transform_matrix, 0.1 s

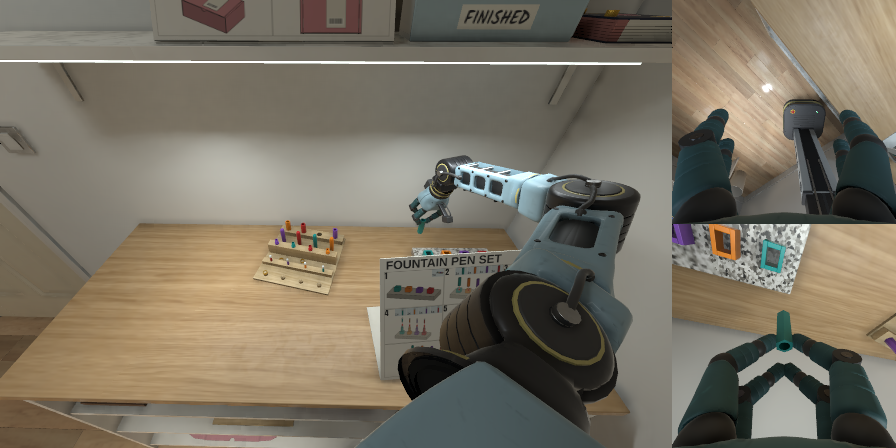R 362 -713 152, 29 -18 -94, 52 86 0, 10, tips 19 -13 130, 19 14 130, -19 5 130, -19 -5 130. L 508 214 386, 0 0 -100, 0 -100 0, 112, tips 19 66 131, 19 -66 131, -19 -66 131, -19 66 131. Base. Head -46 41. Camera 111 -62 683, 52 -54 -66, -72 -70 0
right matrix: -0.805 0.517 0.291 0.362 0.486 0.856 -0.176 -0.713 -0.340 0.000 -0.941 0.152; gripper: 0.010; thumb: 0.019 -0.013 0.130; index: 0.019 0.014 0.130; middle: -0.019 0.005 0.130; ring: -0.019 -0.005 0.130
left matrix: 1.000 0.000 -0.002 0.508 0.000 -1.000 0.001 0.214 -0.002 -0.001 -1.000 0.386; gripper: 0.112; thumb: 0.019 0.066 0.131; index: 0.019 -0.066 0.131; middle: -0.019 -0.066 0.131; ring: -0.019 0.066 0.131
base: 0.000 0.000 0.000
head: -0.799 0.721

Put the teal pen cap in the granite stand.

right matrix: -0.935 0.115 0.336 0.332 0.109 0.993 -0.038 -0.697 -0.339 0.001 -0.941 0.145; gripper: 0.000; thumb: 0.019 -0.002 0.126; index: 0.019 -0.003 0.122; middle: -0.019 -0.011 0.121; ring: -0.019 0.011 0.121
left matrix: 1.000 0.000 -0.002 0.509 0.000 -1.000 0.000 0.214 -0.002 0.000 -1.000 0.386
head: -0.797 0.721
